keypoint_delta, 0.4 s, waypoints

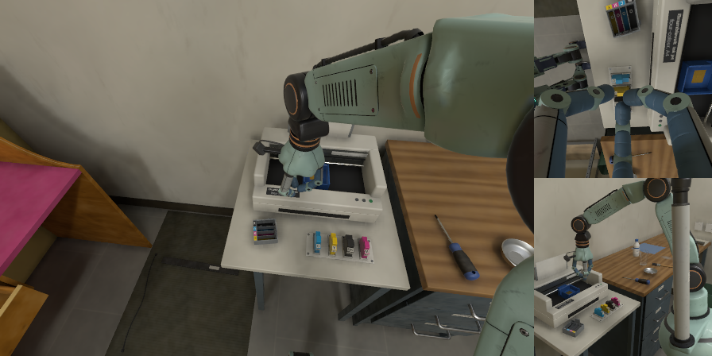R 72 474 351, 0 100 0, 65 0 76, 9, tips 0 -19 143, 8 4 141, -8 4 141. Base. Camera 751, 0 78 63, 100 0 0

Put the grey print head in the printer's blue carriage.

R471579503472500505527500499t500496503i512507505m488507505
